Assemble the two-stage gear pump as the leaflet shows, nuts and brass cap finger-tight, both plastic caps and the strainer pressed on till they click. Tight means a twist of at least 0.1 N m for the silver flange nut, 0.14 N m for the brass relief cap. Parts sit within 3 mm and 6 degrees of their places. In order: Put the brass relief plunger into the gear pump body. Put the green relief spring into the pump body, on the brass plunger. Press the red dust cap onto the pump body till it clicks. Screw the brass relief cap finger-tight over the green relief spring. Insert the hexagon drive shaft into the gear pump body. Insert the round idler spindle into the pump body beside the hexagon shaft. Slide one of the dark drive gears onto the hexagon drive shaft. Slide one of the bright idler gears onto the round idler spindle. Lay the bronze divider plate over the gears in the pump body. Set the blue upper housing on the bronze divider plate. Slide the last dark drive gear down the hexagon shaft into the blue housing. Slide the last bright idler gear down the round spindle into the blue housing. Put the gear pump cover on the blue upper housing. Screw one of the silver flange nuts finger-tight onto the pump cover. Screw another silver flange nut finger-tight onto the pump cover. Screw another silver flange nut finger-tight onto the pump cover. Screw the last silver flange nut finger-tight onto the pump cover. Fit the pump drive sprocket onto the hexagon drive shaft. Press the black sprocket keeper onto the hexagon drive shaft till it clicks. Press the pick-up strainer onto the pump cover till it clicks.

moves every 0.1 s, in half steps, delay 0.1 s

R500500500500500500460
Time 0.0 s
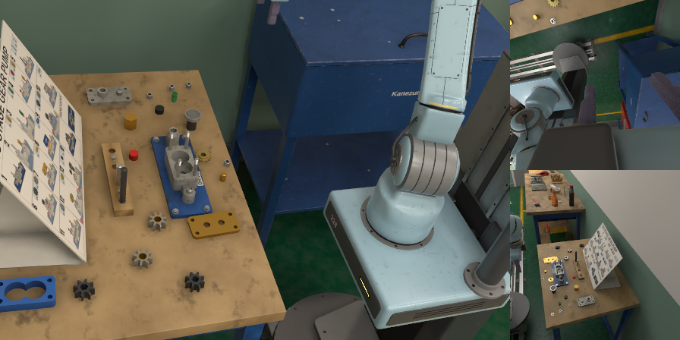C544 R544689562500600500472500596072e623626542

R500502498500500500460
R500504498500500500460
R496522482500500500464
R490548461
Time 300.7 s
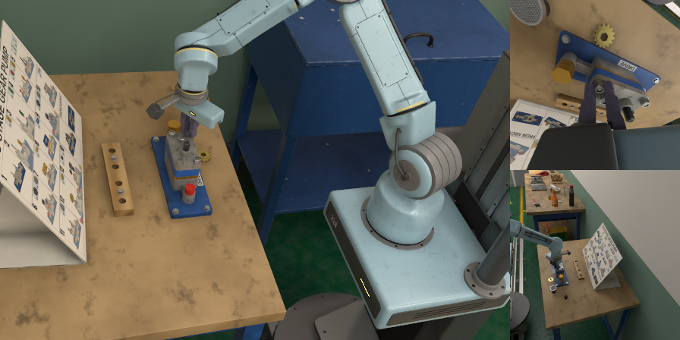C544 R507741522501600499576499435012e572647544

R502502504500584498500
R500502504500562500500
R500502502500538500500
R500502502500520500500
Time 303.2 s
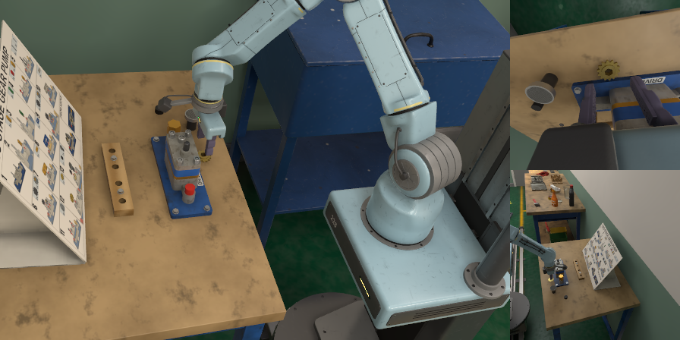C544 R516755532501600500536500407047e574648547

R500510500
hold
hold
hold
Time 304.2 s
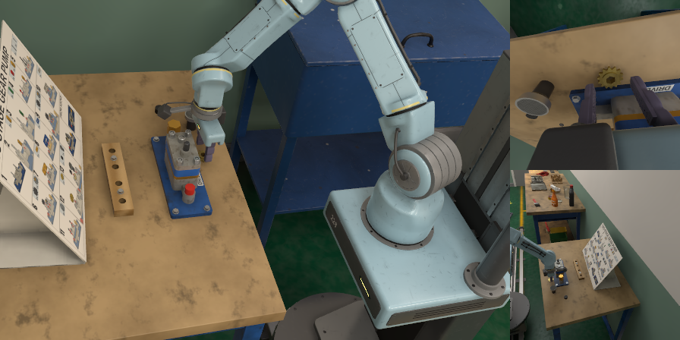C544 R516759532501600500536500407047e573650548

R500518496
R502512496
R502506498
hold
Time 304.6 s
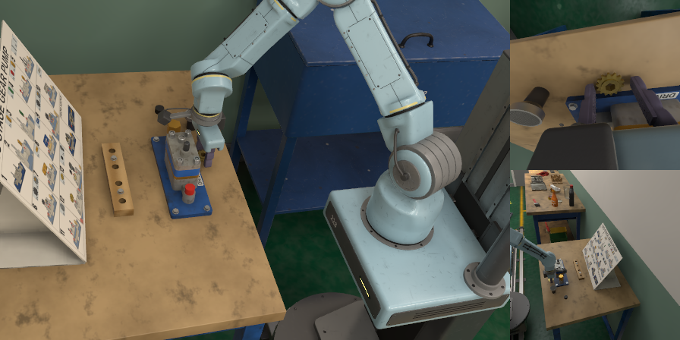C544 R517762532501600500536500407047e571652548

hold
R500500500500500500460
R500500500500500500460
R500500500500500500460
R500500500500500500461
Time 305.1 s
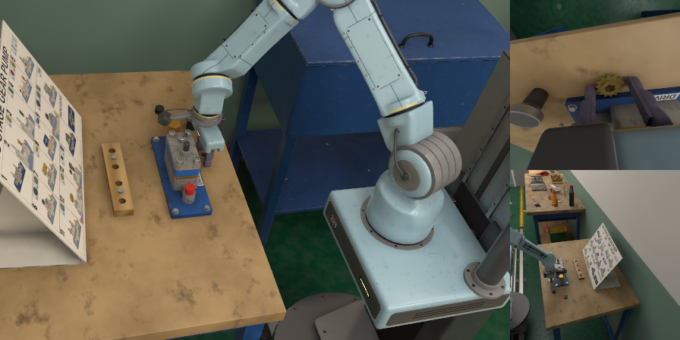C544 R517763532501600500536500407039e571652548

hold
hold
hold
hold
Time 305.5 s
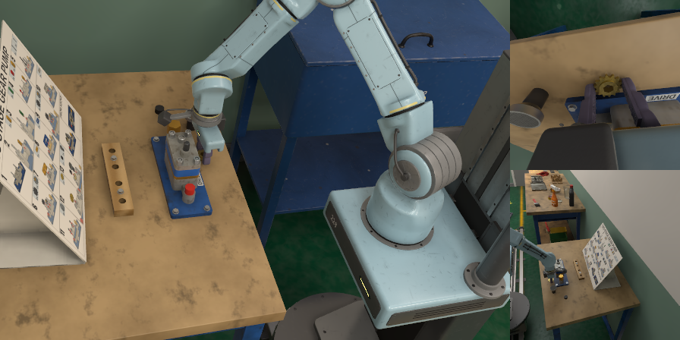C544 R517763532501600500536500407036e571652548

R500484500
R500462500
R500432500
R498412500
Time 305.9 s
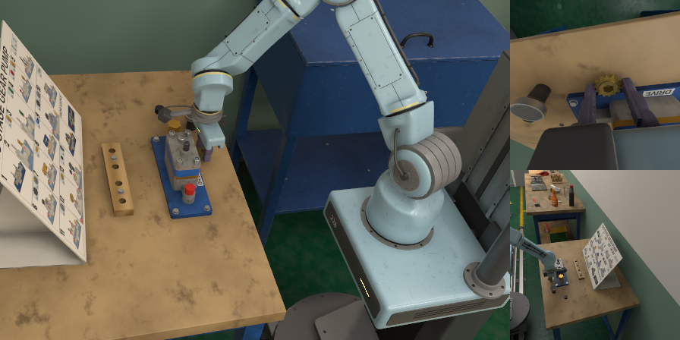C544 R517759532501600500536500407035e572650547

R498400500
R497404494500496500500
R486418477500486500500
R476438456500476500500
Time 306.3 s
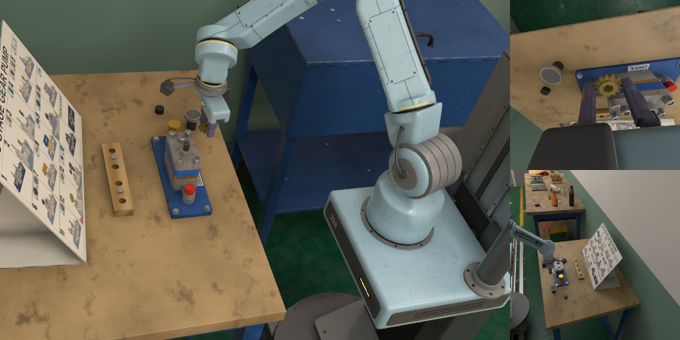C544 R516739531500600500537500407035e582640544

R464468434500464500500
R459490422500456500500
R462500430500460500500
R473500447500470500500
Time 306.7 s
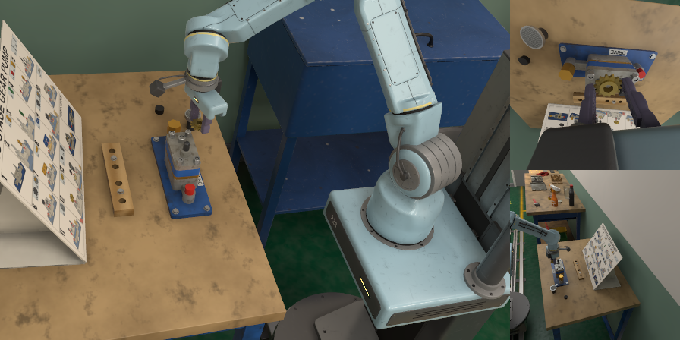C544 R509730518500600500559500420035e578639538

R483500466500482500500
R488502479500488500500
R495508491
R498510498
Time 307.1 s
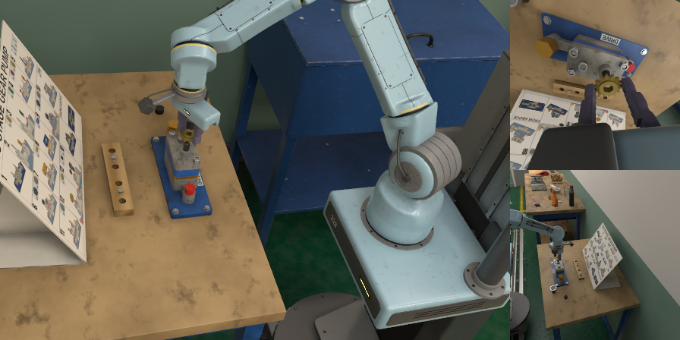C544 R505730510500600500571500430035e572641536

R500508500
hold
hold
hold
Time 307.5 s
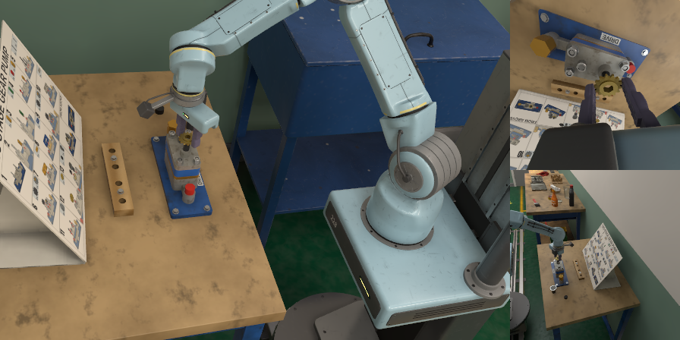C544 R505732510501600500572500431035e571642536

hold
R500502500500498500500
R500508500
R500514500500498500500
R500518498
R500524500
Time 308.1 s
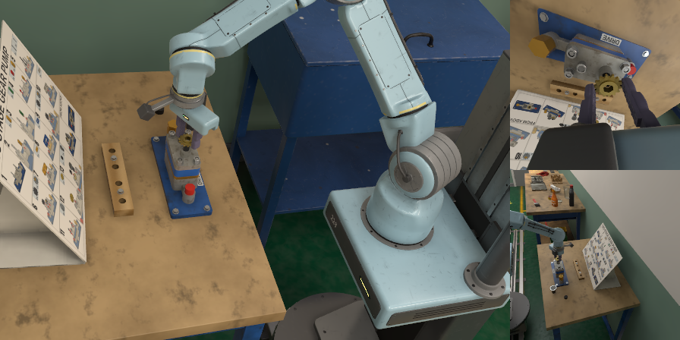C544 R505734510500600500573500432035e571643536

R500526500
R500518500
hold
hold
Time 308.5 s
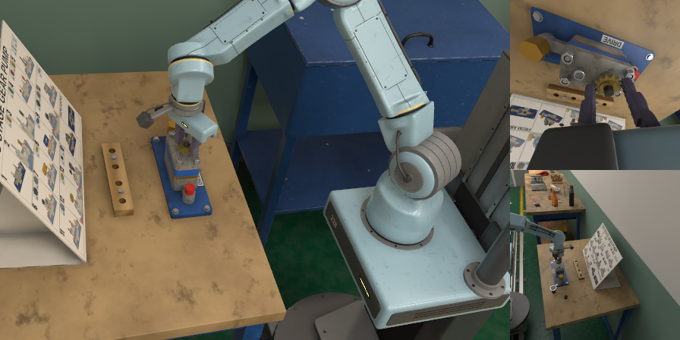C544 R505738509501600500573500432035e569645537

R500500500500500500510
hold
hold
hold
